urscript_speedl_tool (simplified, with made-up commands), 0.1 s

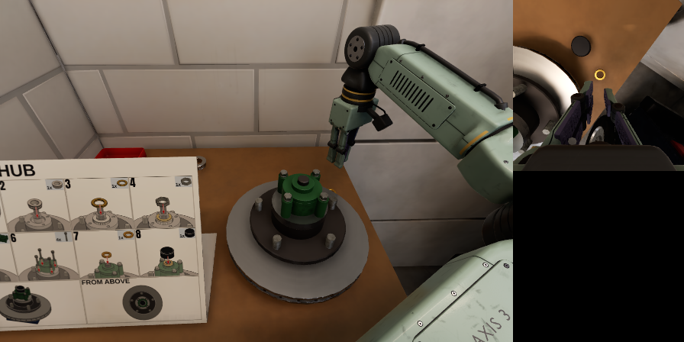R 207 353 476, 0 100 0, 85 0 52, 19. Base. Camera 490, 0 64 76, 100 0 0

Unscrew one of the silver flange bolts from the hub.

speedl(in_tool([-0.033, -0.081, -0.206, 0.00, 0.00, 0.00]), a=5)
rq_move(215)
set_base([0.000, 0.000, 0.00])
